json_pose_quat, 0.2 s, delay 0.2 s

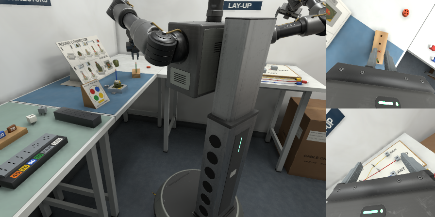R 106 -814 1259, 45 -75 -47, -89 -35 -29, 110. L 717 -12 990, 43 -26 -87, -52 -85 0, 21. Base. Camera -505 700 1292, 70 -56 -45, -62 -79 1
{"right": {"position": [0.106, -0.814, 1.259], "rotation": [0.175, 0.666, -0.541, 0.482], "gripper": 0.110}, "left": {"position": [0.717, -0.012, 0.990], "rotation": [0.072, 0.930, -0.261, 0.249], "gripper": 0.021}, "base": [0.000, 0.000, 0.000]}

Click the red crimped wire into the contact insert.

{"right": {"position": [0.106, -0.813, 1.259]}, "left": {"position": [0.717, -0.013, 0.968]}}
